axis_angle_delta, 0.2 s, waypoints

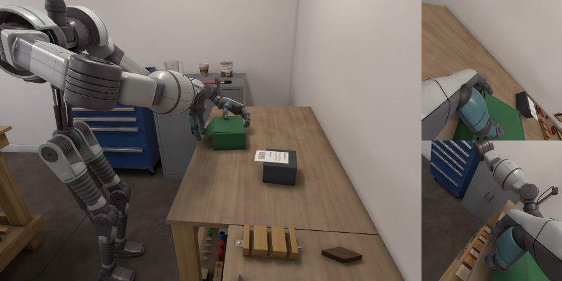R 566 -3 41, 8 0 -100, -4 100 0, 35, tips 21 30 153, 30 86 155, 6 86 155. L 742 70 77, 7 -97 -25, -93 -15 35, 81, tips 21 -6 153, 30 -108 155, 6 -108 154. Base. Camera 732 -1095 559, -9 89 -45, 100 7 -6

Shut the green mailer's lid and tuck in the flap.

right position: 0.3 0.0 -1.4; rotation: 0.34 -0.57 0.75 0.4; gripper: 3.6; thumb: 0.0 0.1 0.0; index: 0.0 0.0 0.0; middle: 0.0 0.1 0.1
left position: 0.0 0.0 -0.1; rotation: 0.08 1.00 0.05 0.8; thumb: -0.3 0.0 0.0; index: 0.0 0.0 0.0; middle: 0.0 0.0 0.0
base: 0.0 0.0 0.0
